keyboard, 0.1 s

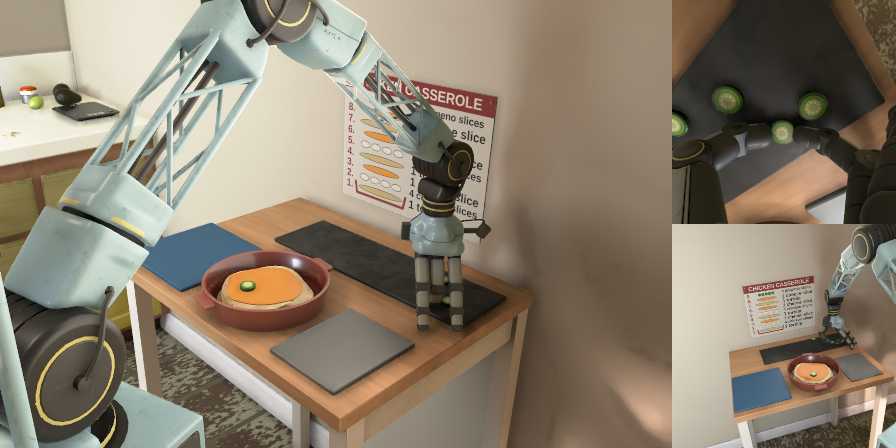R 194 621 1087, -1 100 1, 1 1 -100, 20, tips 0 -24 158, 30 118 163, 0 19 161, -30 115 165. Base. Camera 1496, 1 40 92, 100 -2 0

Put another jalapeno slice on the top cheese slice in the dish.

> r1 x15 index 0 -3 2
